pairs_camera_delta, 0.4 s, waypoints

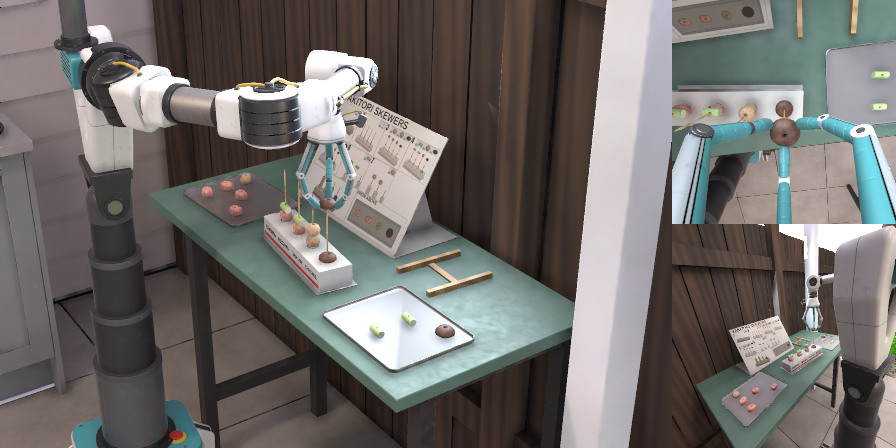R -18 -48 2237, 1 90 44, -7 44 -89, 34, tips 0 -23 199, 21 12 199, -21 12 199. Base. Camera 1156, -1 -89 -45

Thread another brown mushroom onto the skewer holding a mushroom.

position x=+0 y=+69 z=+34 rotation rx=+0.1 ry=+0.1 rz=-0.2 grip=-15 thumb thumb_x=+0 thumb_y=+5 thumb_z=-1 index index_x=-7 index_y=-4 index_z=-1 middle middle_x=+7 middle_y=-4 middle_z=-2 | base forward=+0 left=+0 turn_left=+0.0
